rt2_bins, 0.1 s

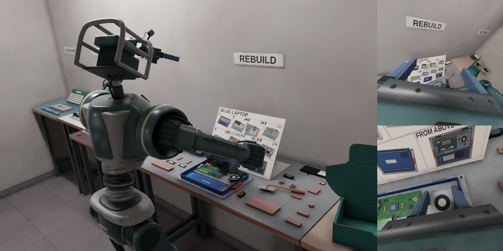R 506 -113 31, 66 1 -75, 1 -100 0, 54. L 424 135 583, 74 -56 -37, -57 -82 11, 110. Base. Camera -556 -1039 811, 61 71 -34, 73 -68 -11

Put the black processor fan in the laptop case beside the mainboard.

0 128 129 129 129 127 128 144 128 128 128 128 128 128 0 128 128 128
